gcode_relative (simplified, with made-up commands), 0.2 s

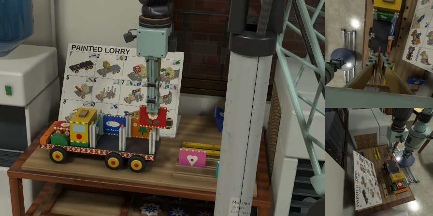R 664 438 209, 0 -1 -100, 100 0 0, 3. Camera -606 243 756, 91 12 -40, 15 -99 4

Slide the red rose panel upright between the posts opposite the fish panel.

G91 G1 X-13.6 Y42.8 Z17.8 A0.0 B0.0 C0.0 S0.0
